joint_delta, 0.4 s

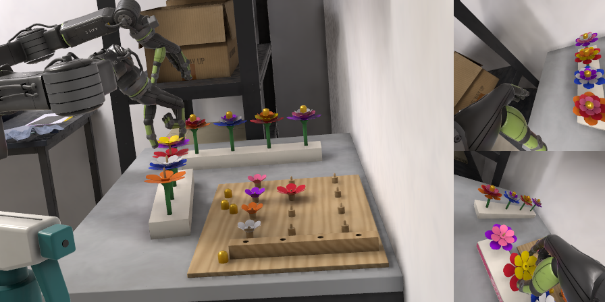R joints 112 81 -108 134 61 -70 65, 417 -301 151, 5 2 -100, 99 -9 5, 35, tips 15 11 125, 15 80 126, 7 43 71, -10 40 63, -22 40 57. L joints 98 12 -81 64 -116 80 -128, 646 36 235, 0 0 -100, -100 0 0, 96, tips 15 12 123, 21 -106 124, 4 -106 125, -13 -107 122, -28 -104 102. Torso joints 379. Base. Camera -356 -1619 482, 56 79 -24, 80 -59 -10

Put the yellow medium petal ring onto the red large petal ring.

R473501487502464520517496t500502500i500497500m500500500r500500500l500500500 B500500500
